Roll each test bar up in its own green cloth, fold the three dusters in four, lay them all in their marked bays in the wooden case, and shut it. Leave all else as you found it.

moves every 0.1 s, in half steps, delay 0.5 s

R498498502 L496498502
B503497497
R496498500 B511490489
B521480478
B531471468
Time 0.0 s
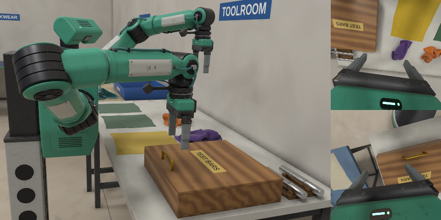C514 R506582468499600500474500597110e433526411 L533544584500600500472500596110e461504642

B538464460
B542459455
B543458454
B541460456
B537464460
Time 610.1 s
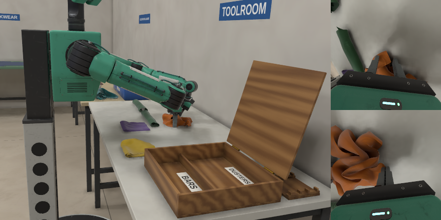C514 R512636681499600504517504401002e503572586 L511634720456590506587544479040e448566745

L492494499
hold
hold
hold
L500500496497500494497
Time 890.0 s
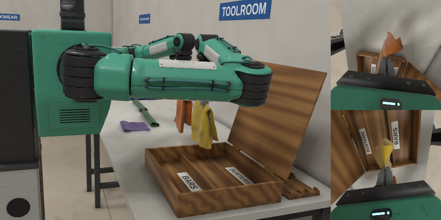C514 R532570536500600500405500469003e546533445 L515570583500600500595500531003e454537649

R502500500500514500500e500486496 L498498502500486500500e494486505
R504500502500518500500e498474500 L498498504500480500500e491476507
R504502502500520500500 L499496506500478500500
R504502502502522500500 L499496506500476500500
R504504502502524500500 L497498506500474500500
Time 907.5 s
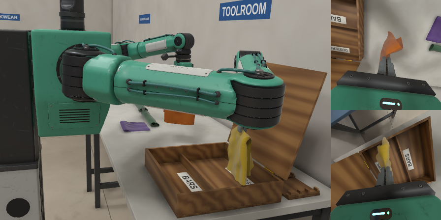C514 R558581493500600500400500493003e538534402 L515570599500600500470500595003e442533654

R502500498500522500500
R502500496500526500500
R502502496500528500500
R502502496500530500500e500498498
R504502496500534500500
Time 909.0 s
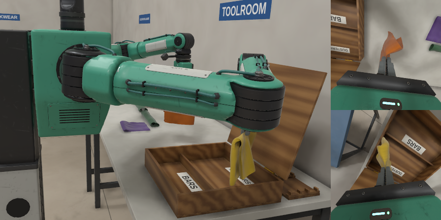C514 R561582491500600500416500554003e538535401 L515570599500600500470500595003e442533654

R504506498500530500500
R502508498500528500500
R502510498500526500500
R502516500500524498500
R502522500502522498500
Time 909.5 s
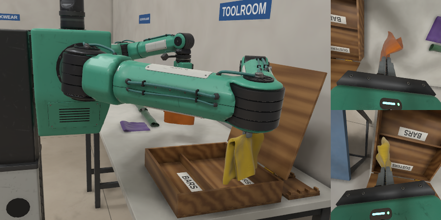C514 R562584490500600500439500579003e538536400 L515570599500600500470500595003e442533654

R500528500502520500500e500506500
R500532500500516500500e503506506
R500528500496510498500e505510514
R498524502492504497500
R497520506492500497500
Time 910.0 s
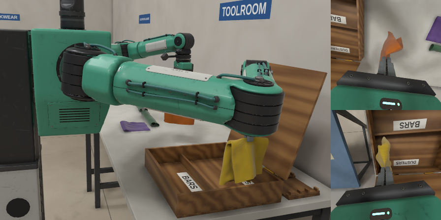C514 R563588490500600499460501592003e538538401 L515570599500600500470500595003e442533654

R493518511492500497500
R492514519492500497500
R489514529490500497500
R484512542490500497500
R481512552492500497500
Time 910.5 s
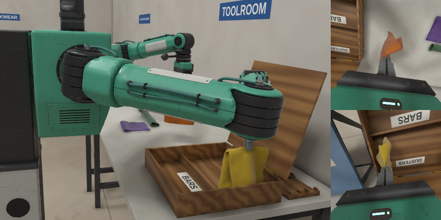C514 R563596491501600496470504595003e538540402 L515570599500600500470500595003e442533654

R481512552492500497500
R482512550492500497500
R484514544494500499500
R485516539496500498500
R485518535496500498500
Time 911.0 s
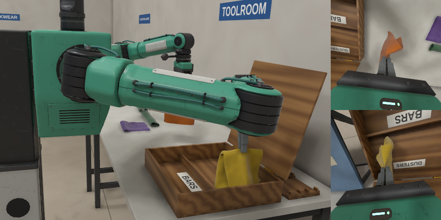C514 R561600499504599488470513594003e542541412 L515570599500600500470500595003e442533654

R487520533494500497500e504504550
R487522533
R487522533496500498500
R487524533
R489524533
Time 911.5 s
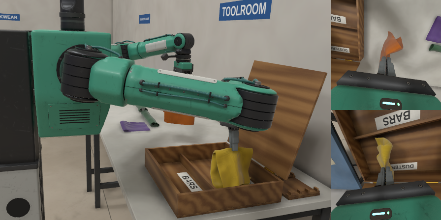C514 R557604511506598481470520593003e545544428 L515570599500600500470500595003e442533654

R487524533
R487524533
R487524533500500498500
R487524533
R487524533
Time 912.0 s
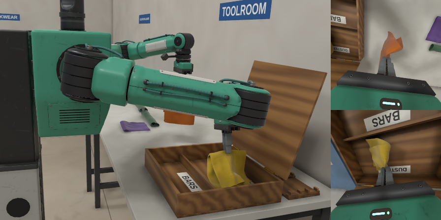C514 R554611521507597477470524592003e545546440 L515570599500600500470500595003e442533654

R487524533
R487524533e492510541
R489522531
R489520531
R487520531
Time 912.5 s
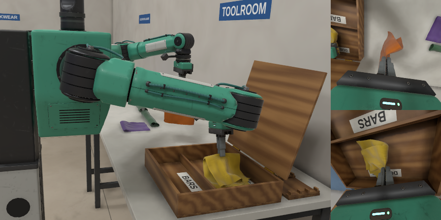C514 R551618531508597477471525592003e544551450 L515570599500600500470500595003e442533654

R487516531
R489516531
R490514525
R492510519
R495504509
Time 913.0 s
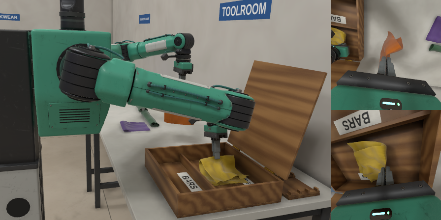C514 R548625540508597477470524592003e542554460 L515570599500600500470500595003e442533654

hold
hold
hold
hold
hold
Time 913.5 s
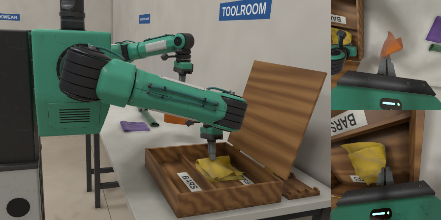C514 R545629547508597477470524592003e539558468 L515570599500600500470500595003e442533654

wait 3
R498500502
R497504506
R495506509
R495506509
R495506509
R495506509502500502500
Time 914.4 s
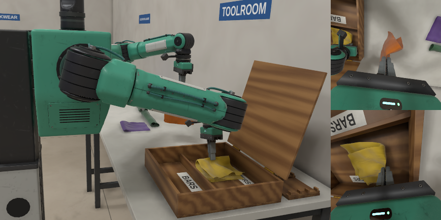C514 R545629547508597477470524592003e539558468 L515570599500600500470500595003e442533654

R495504507
R496502504
R498500502502500500500
hold
hold
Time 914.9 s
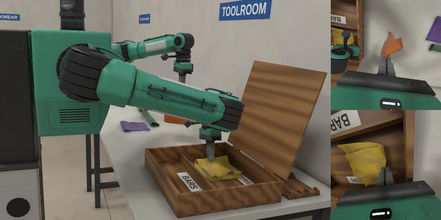C514 R544631550508597477470524592003e538559471 L515570599500600500470500595003e442533654

R498498498502500500510
R498496498502500500514
hold
R498496498502500502500
R498498498504500502500
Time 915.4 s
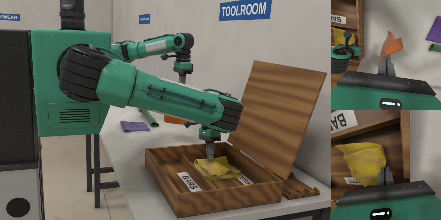C514 R544631552507597478470523593003e537560472 L515570599500600500470500595003e442533654

R500498498506500501500
R498496502510500503500
R497494506512500503500e505498486
R495492510514500505500
R493488511514500505500
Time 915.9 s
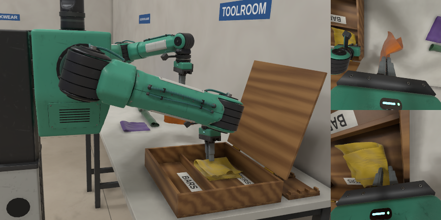C514 R544631552506598480470521593017e537560471 L515570599500600500470500595003e442533654

R494484505512500503500
R498474500508500501500
R500464498506500501500
R500456496504500502500
R499444492504500502500
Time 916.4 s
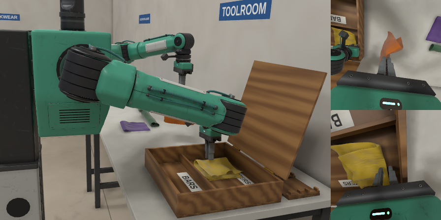C514 R543630554503599490469510595017e539560467 L515570599500600500470500595003e442533654

R501434486504500502500
R502434482504500502500e512468479
R504444482504500502500
R503464488
hold
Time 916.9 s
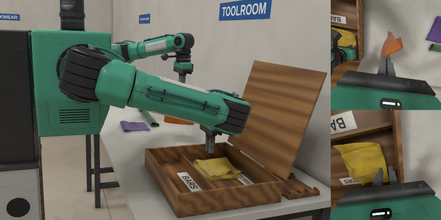C514 R543622554502600497469504595017e540558463 L515570599500600500470500595003e442533654

R498498498
hold
hold
R500482474500500500503 L499498494
R502466450500500500507 L499498492
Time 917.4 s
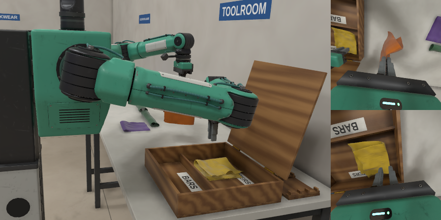C514 R544608551500600500469500595017e543551458 L515570599500600500470500595003e442533654

R502450432 L501498490
R501444422500500500503 L501496490
R500442416e507472423 L503496490
R502444411500500502503e503472419 L503498488
R504450411e499476420 L506498481
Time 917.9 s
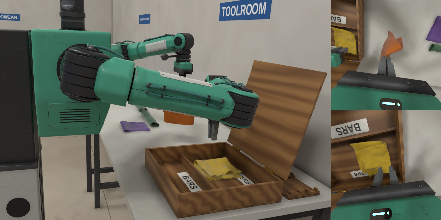C514 R544606548500600500469501595024e543551456 L515570599500600500470500595003e443533654

R502462409500500500503e495478416 L512498473
R502472411e489488421 L519498462
R502478411500500500503e485490421 L524498454
R502484407 L529500443
R503486403498500500503 L535502437e561498468
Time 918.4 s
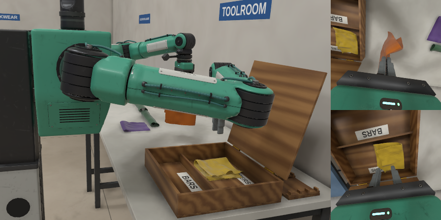C514 R545592527500600500469500595030e545544436 L516570597500600500469500595003e444533654

R503484401 L538500432
R501486400500500500503 L538500430
R501488400 L538500428
R503488397498500502503 L538500428
R503488399 L536502433
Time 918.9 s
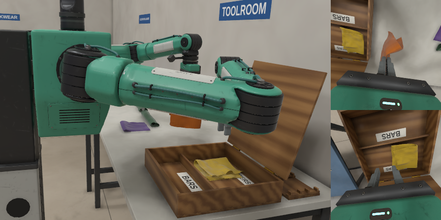C514 R546586503501600500469500595039e542541413 L523570585499600500470500595003e455533649

R503488399500500500503 L535504437
R501488401 L529504443
R502488405500500500503 L524504452
R500490412498500500500 L520510458e531496467
R500492416498500500503e441486447 L519516462e528502471
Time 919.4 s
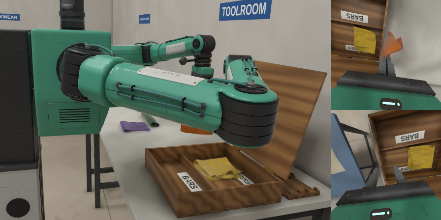C514 R548583476500600500469500595045e531538388 L534571566499600500470500595003e473533637

R501492422 L517524466
R502490428500500500503 L515530469
R500494436 L513538471
R501494444498500500503 L512534473
R500494454 L508530479
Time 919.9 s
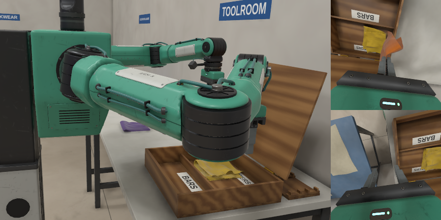C514 R549581450500600500469500595054e514537367 L542574552500600500470499595003e484533626

R499494464 L505522484
R498496480 L501510492
hold
L498498502
hold
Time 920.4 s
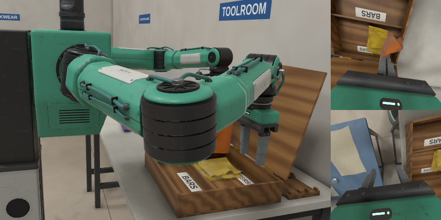C514 R550579432500600500469500595060e499534356 L546582544500600500470499595003e490537619

hold
hold
R494496503 L496498502
R494496505 L497498506
hold
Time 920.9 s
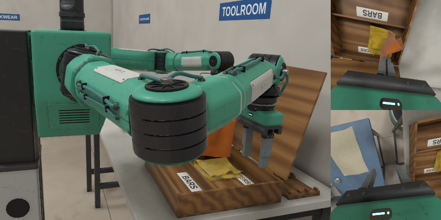C514 R550579428500600500469500595060e496533354 L547585542500600500470500595003e491539617

hold
hold
hold
hold
hold
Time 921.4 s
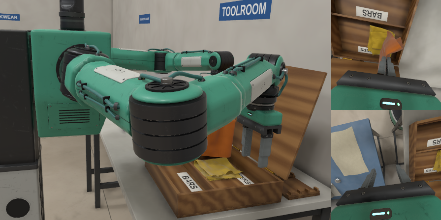C514 R550579429500600500469500595060e496533354 L547585543500600500470500595003e491539617

hold
hold
hold
hold
hold
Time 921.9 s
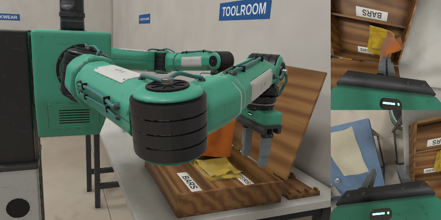C514 R550579429500600500469500595060e496533354 L547585543500600500470500595003e491539617

hold
hold
hold
hold
hold
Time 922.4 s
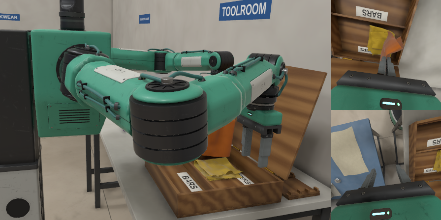C514 R550579429500600500469500595060e496533354 L547585543500600500470500595003e491539617

hold
hold
hold
hold
hold
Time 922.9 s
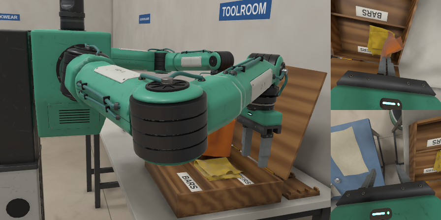C514 R550579429500600500469500595060e496533354 L547585543500600500470500595003e491539617

hold
hold
hold
hold
L498514498502500502500
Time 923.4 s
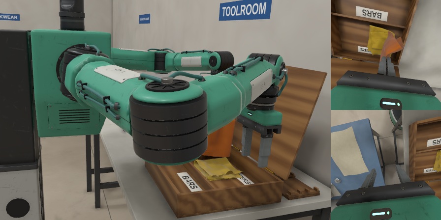C514 R550579429500600500469500595060e496533354 L547585543500600500470500595003e491539617

L500532496506500501500
L501540494508500503500
L503538492510500503500
L505530484510500501500
L505520471510500503500
L510514459510500503500e533496441
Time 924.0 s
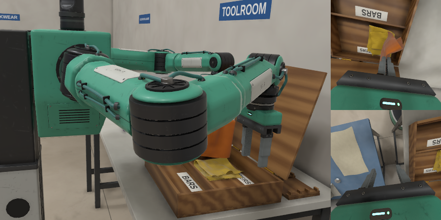C514 R550578429500600500469500595060e496533354 L547587543499600502470498595003e491539617

L514512453512498503500e536492431
L514512451510498503500
L512512453508500501500
L511514461506502501500
L507516467506500501500
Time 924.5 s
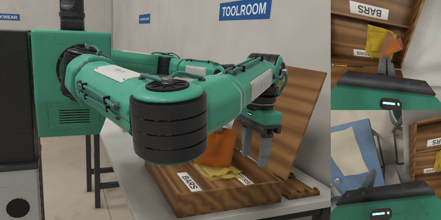C514 R550579429500600500469500595060e496533354 L549596537496599511470488595003e496542609

L505518471
L505520471504500500500
L508520473
L508520473504500500500
L506522473
